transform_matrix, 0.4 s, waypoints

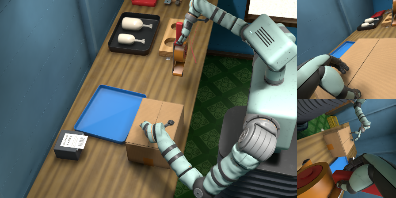R 451 -482 283, 46 1 -89, 2 100 2, 16, tips 14 24 105, 18 53 105, 4 53 105. L 467 17 158, -13 -35 -93, -89 46 -5, 51, tips 13 -7 104, 18 -70 106, 4 -71 105. Base. Camera 112 1077 1585, 22 -64 -73, -96 -27 -5
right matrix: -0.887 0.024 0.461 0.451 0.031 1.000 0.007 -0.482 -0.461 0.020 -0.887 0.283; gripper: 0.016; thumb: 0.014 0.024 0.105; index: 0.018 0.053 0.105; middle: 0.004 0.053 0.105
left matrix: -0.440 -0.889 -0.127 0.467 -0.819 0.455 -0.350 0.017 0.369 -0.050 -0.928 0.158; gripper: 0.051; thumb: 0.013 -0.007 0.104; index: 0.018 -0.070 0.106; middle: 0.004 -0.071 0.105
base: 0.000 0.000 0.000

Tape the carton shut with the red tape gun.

right matrix: -0.887 0.024 0.462 0.450 0.030 1.000 0.006 -0.482 -0.461 0.019 -0.887 0.284; gripper: 0.001; thumb: 0.014 0.052 0.093; index: 0.017 0.037 0.099; middle: 0.004 0.044 0.101
left matrix: -0.434 -0.892 -0.128 0.462 -0.819 0.450 -0.356 -0.012 0.375 -0.050 -0.926 0.156; gripper: 0.053; thumb: 0.012 -0.007 0.105; middle: 0.003 -0.074 0.107
base: 0.004 0.027 -0.003
